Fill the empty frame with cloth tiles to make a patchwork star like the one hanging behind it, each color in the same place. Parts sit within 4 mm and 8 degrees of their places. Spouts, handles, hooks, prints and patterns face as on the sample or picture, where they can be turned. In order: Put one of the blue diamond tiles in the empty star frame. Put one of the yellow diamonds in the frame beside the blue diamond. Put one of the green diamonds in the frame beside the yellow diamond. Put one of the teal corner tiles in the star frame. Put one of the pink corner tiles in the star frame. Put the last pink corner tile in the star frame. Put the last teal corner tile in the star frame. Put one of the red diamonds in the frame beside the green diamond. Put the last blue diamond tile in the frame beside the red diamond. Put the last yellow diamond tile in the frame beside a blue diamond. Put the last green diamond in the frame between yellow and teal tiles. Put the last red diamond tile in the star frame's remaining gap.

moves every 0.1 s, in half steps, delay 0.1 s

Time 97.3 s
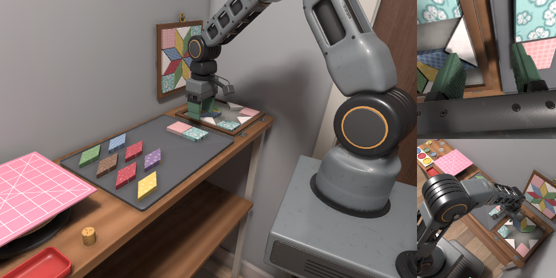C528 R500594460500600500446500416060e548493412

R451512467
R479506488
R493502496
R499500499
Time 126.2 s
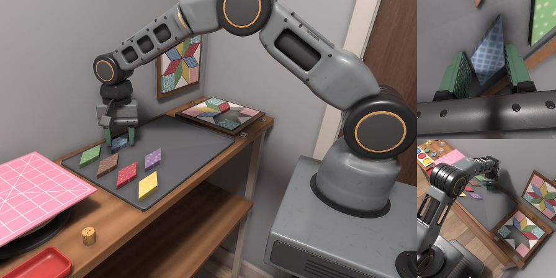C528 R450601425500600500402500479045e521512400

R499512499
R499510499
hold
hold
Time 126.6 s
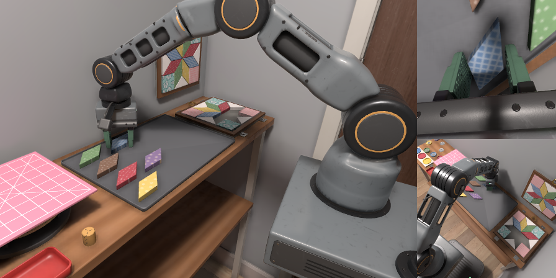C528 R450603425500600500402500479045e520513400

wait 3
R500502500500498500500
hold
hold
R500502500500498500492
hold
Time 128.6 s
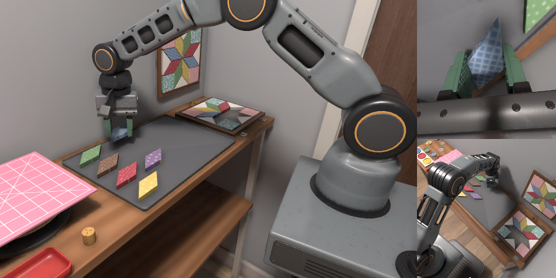C528 R451594426500600500402500479039e523509399

R536488529500510500500
R548494540501514499500
R558498550501516499500
R568500557500520500500
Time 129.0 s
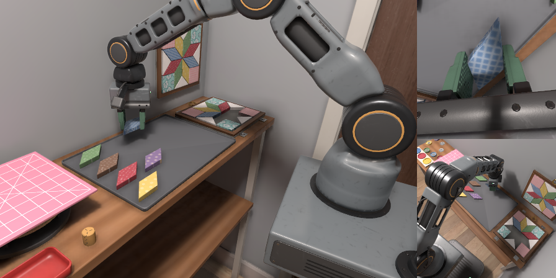C528 R459592433500600500401500487039e527505401

R576500562500522500500
R578500563500522500500
R579500565500522500500
R579500565500522500500
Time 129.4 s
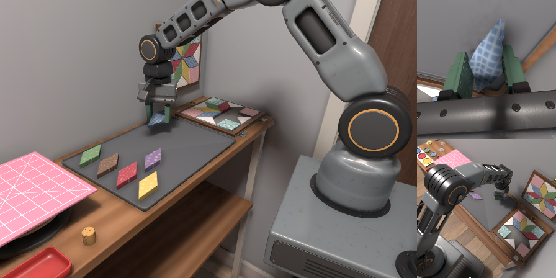C528 R475592446500600500400500503038e535499406

R578500566500522500500
R576498565501522499500
R576500565501522499500
R576500565500522500500
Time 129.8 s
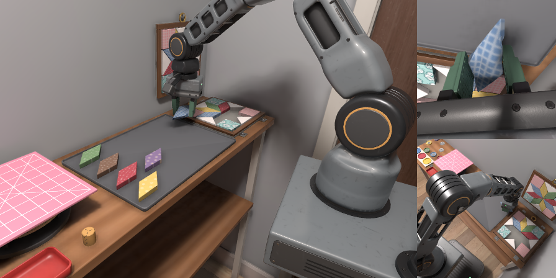C528 R492592461500600500402500519038e544496412

R578500566500522500500
R579500565500522500500
R578500563501522499500
R576500565500522497500
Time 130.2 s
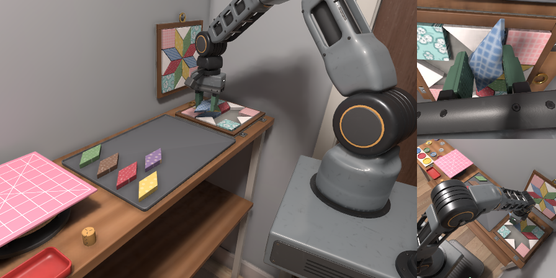C528 R509592475499600500406499535038e551495418

R573502562499522499500
R568502557500520500500
R559502548500516500500
R548504540501514499500
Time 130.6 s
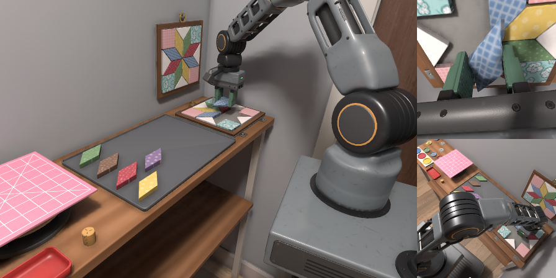C528 R524592488500600500413500549038e557497424

R535506530501510499500
R522502521500506500500
R513502510500504500500
R506502506
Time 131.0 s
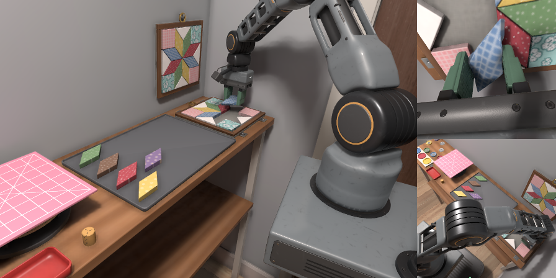C528 R531593493500600499416500555038e560499428

hold
hold
hold
R499504499
R501510499
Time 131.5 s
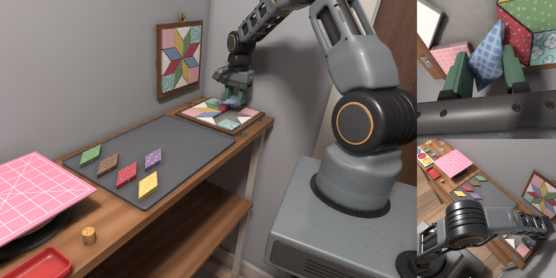C528 R532593494500600500417500555038e561499428

R501516499
R501518499
R499518499
R500516500
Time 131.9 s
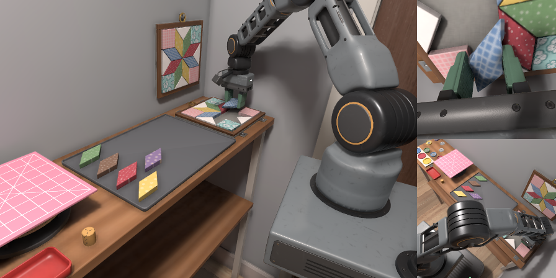C528 R532596494500600500417500555038e560500429

R500512500
R501508499
R500504500
hold
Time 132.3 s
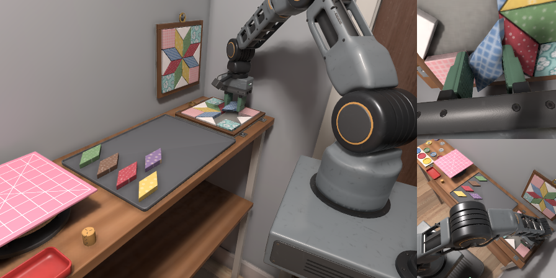C528 R532599494500600500417500555038e560501430

hold
hold
R500500500500500500507
hold
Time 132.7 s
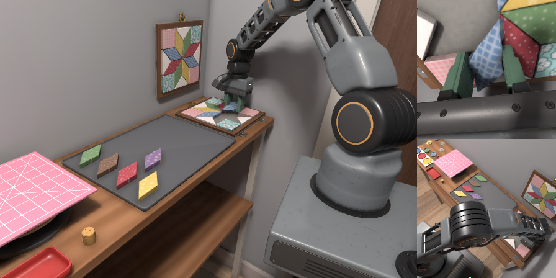C528 R532599494500600500417500555038e560501430

hold
hold
hold
hold
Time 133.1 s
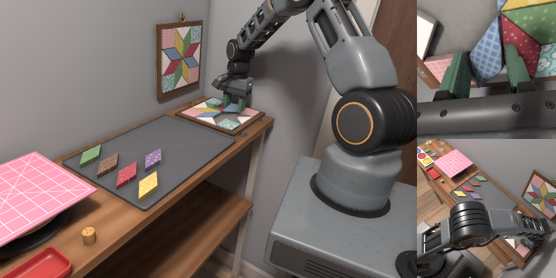C528 R532599494500600500417500555045e560501430

hold
R500492500
R500484500
R500474500
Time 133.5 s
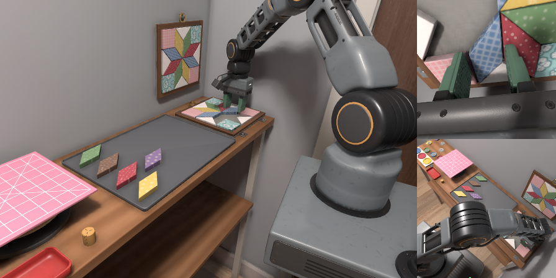C528 R532599494500600500417500555045e560501430

R500470500
R500472500
R500480500
R500490500
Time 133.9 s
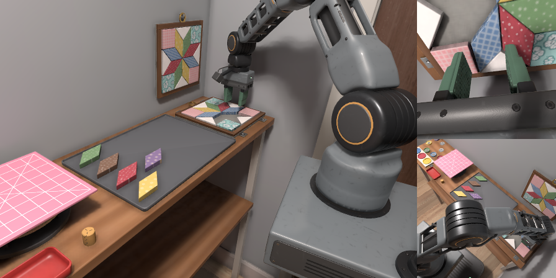C528 R532593494500600500417500555045e561499428

hold
hold
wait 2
R499500499500498500500
R496500490500494500500
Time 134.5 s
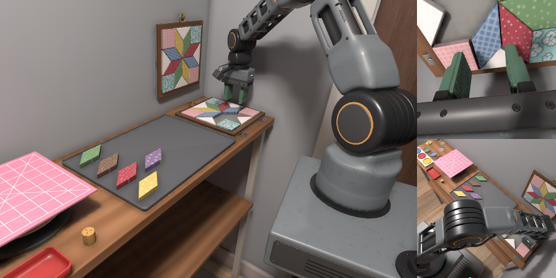C528 R532592494500600500417500555045e561498427

R491500480500486500500
R482498464500470500500
R472498445500454500500
R460500420500438500500
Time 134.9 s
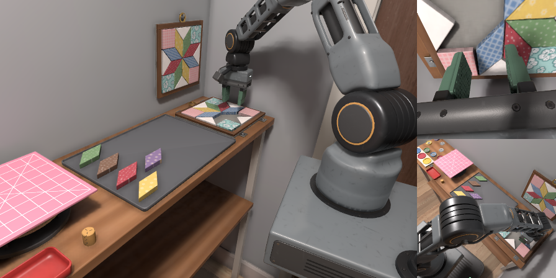C528 R529592488500600500409500541045e560496425

R451500403499424501500
R445500389499412501500
R442500381499404501500
R439500378499400501500
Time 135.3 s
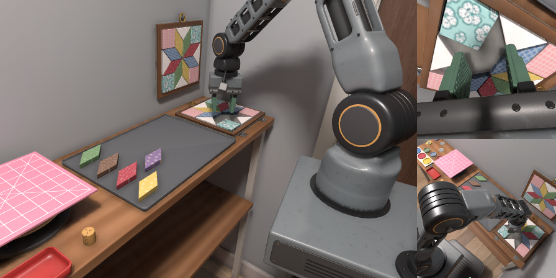C528 R518592467500600500401500484045e558490414

R439500378497400500500
R439500378497402500500
R438500377497402500500
R438498377499400501500
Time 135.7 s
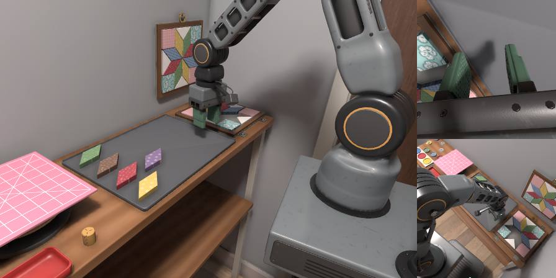C528 R505592440500600500438500422045e554486402

R438500377499400501500
R438500380499402501500
R438502380497402500500
R438504380497402500500
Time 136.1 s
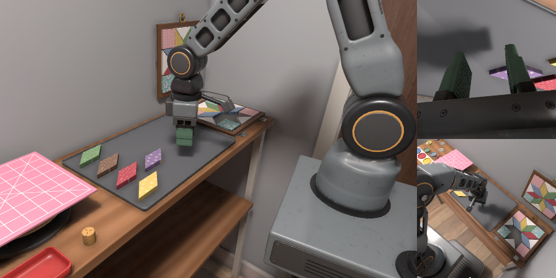C528 R492592414500600501506501400045e550484392

R440508384497406500500
R447510396499416499500
R454512412500428500500
R463512434499446501500
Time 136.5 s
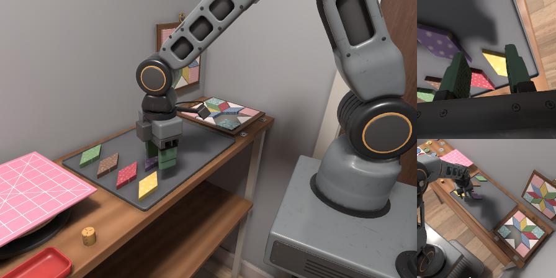C528 R480593390501600501566500425045e543487383

R474512455497464500500
R485508475497480500500
R494504489499490501500
R498502496
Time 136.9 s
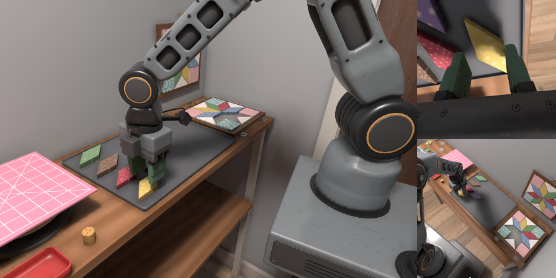C528 R476595382500600500582500443045e539489379

hold
hold
hold
R501508499
R501518496500498500500
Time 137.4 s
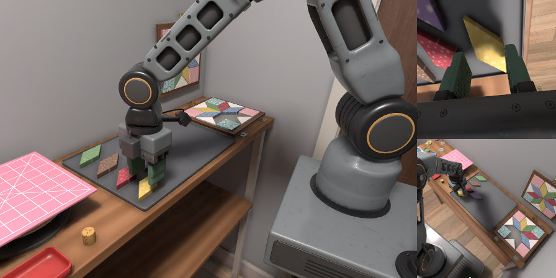C528 R475596381500600500583500444045e539489379

R503526494
R501526496
R497516500
R494506503
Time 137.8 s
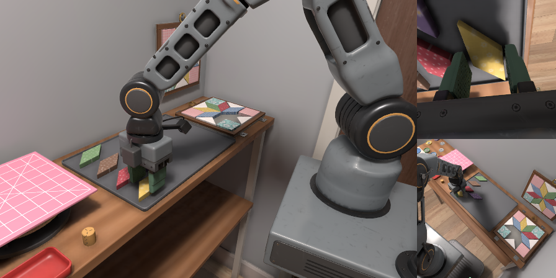C528 R476600380500600500583500445045e536491378

R494500506
R496500504
R499500501
R503500497
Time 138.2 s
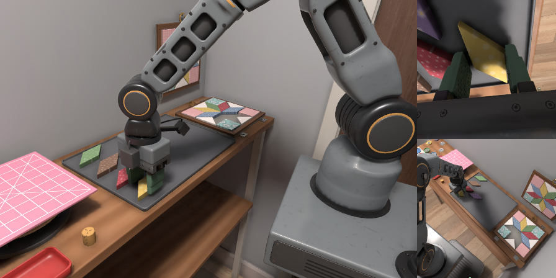C528 R475601381500600500583500445045e535492379

R504506498
R503512500
R500510500
R500504500
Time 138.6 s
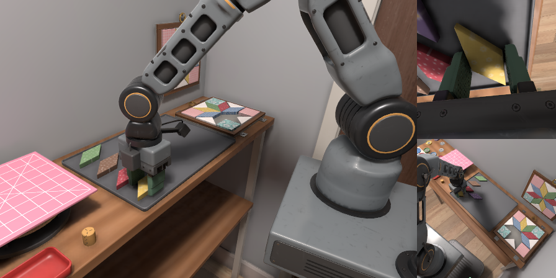C528 R475602381500600500583500445045e535492379

hold
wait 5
R501500499500502500500
hold
R500500500
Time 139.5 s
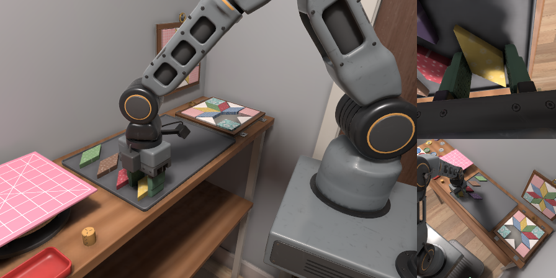C528 R475603381500600500583500444045e535493379

hold
hold
hold
R500500500500500500492
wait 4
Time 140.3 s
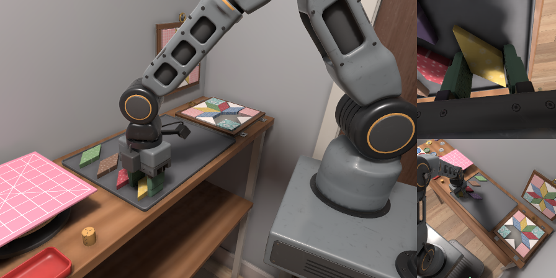C528 R475603381500600500583500444039e535493379

hold
hold
hold
R500496500
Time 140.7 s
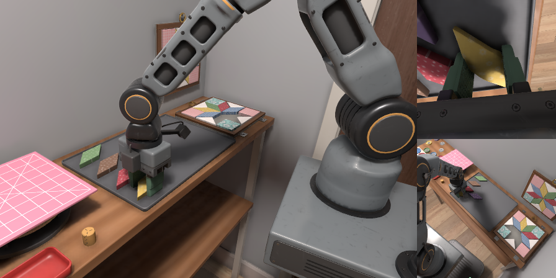C528 R475603381500600500583500444038e535493379

R500488500
R500478500
R500470500
R500466503
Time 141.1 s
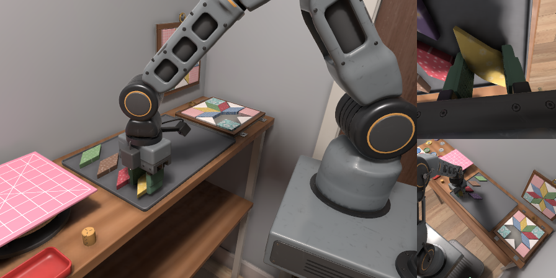C528 R475600381500600500583500444038e536491379

R503466506500502500500
R507472513500506500500
R512480520501510499500
R518488531501514499500
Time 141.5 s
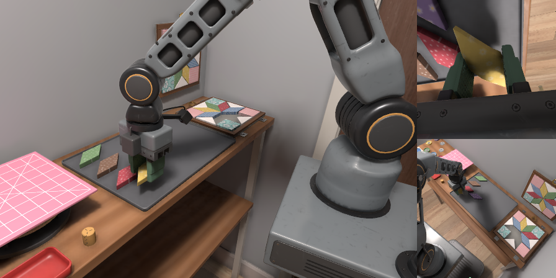C528 R476594382499600500582500443038e540488379

R524496542500518500500
R532500556500524500500
R538500567500530500500
R544500575500534500500
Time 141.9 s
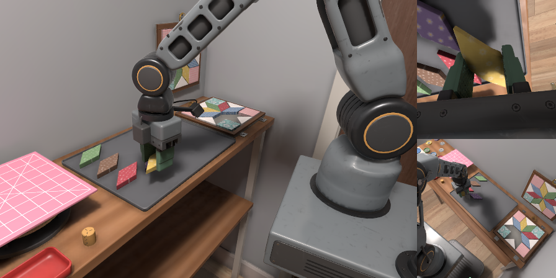C528 R481592391500600500573500432038e544486382

R546498580500536500500
R547500584500536500500
R548500585500538500500
R550500587501538499500
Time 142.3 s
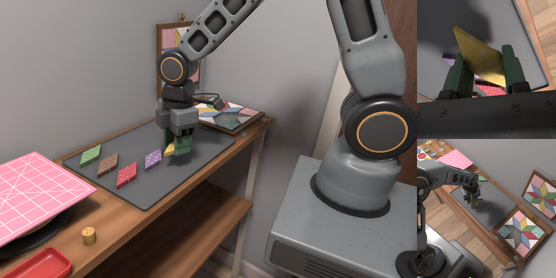C528 R490592408499600500553500415038e549484388

R548500585501538499500
R548500585501538499500
R548500585501538499500
R549500588500538500500
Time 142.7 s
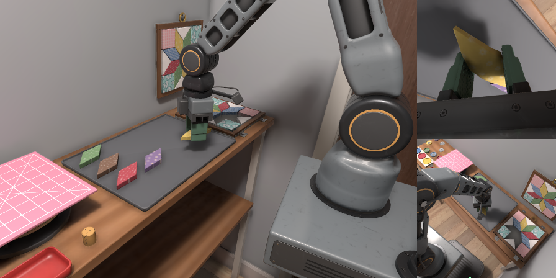C528 R501592426500600500527500404038e554484395

R549500588500538500500
R547500587501538499500
R548500585501538499500
R547500587501538499500
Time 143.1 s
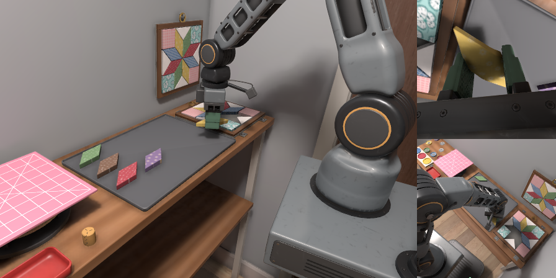C528 R512592445500600499499499400038e557485403

R547500587501538499500
R547500584501536499500
R547500581501536501500
R543502577501532501500
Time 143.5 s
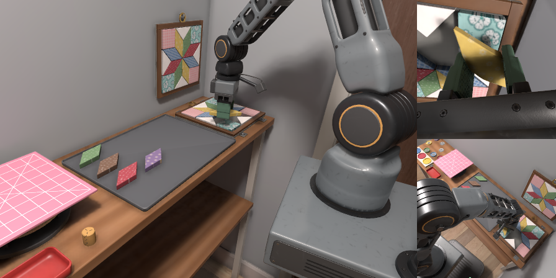C528 R522592464500600500472500404038e559488411

R537504569501530499500
R529504556501524499500
R525504543501520499500
R518504531500514500500
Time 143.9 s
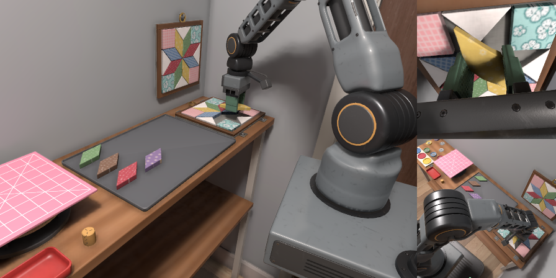C528 R530593479500600500451500413038e562491419

R510502521500508500500
R506502511
R504502504501502499500
hold
